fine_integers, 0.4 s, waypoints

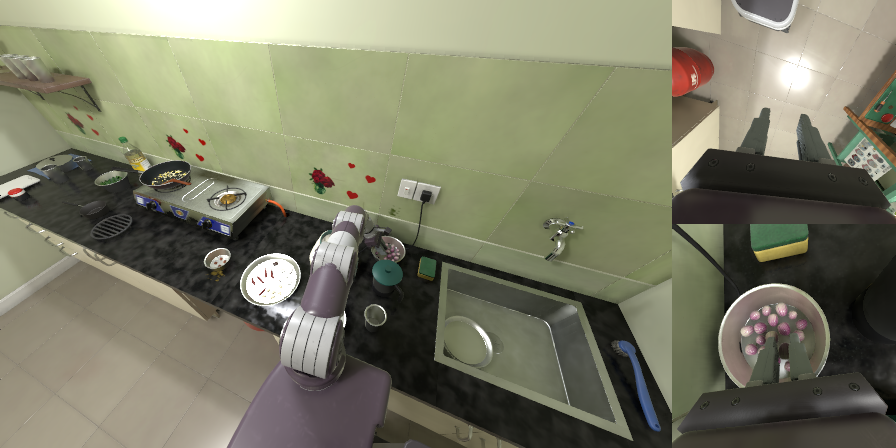R -5 -743 47, -55 -9 -83, -6 100 -7, 19. L 389 219 206, 7 1 -100, -11 99 0, 39. Base. Head -69 46. Camera -30 -80 867, 25 -65 -72, -93 -36 0
-507,-74317,4744,571,-25481,1098,1865,38878,21857,20553,-1623,30644,84,3919,0,0,0,-11994,7983

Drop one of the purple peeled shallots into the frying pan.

-490,-74124,8114,540,-25443,1026,1629,38878,22029,20490,-1631,30644,58,3919,-34,-26,4,-11965,7983
